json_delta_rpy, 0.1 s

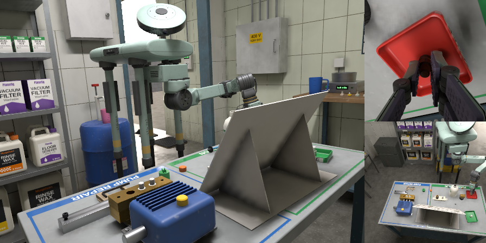R 617 92 46, 24 6 -97, -72 68 -13, 14. Base. Camera 1055 -1036 361, -60 77 -20, 79 61 -6

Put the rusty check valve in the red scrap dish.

{"arm": {"grip": 0.25}}
